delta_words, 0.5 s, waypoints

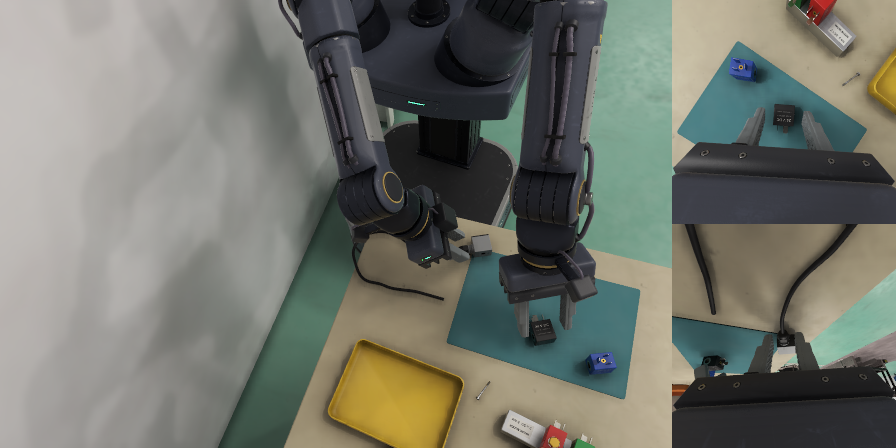R 63 767 381, 54 84 4, -7 0 100, 28. L 168 758 242, 5 91 -42, -99 0 -13, 49. Camera 1648, -15 86 49, 98 18 0

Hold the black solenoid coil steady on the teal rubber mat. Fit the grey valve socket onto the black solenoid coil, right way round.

R right 9 down 12 away 1 tipaway 0 L right 1 down 21 near 10 tipaway 0
